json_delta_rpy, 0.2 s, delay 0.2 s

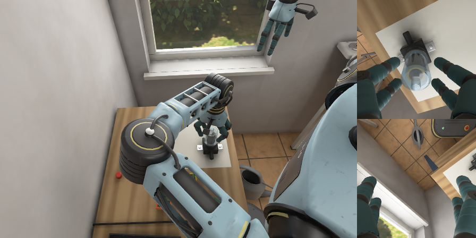R 349 -398 1114, 0 0 -100, 0 100 0, 112, tips 19 -66 131, 19 66 131, -19 66 131, -19 -66 131. L 371 -82 904, 0 0 -100, 96 27 0, 48, tips 19 33 130, 19 -31 130, -19 -31 130, -19 32 131. Base. Camera 164 316 1555, 41 -45 -79, -78 -63 -4

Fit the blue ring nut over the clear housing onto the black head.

{"left": {"position": {"x": 6.3, "y": 9.6, "z": 27.2}, "rotation": {"roll": 0.0, "pitch": 0.0, "yaw": 2.3}, "grip": 0.62}}
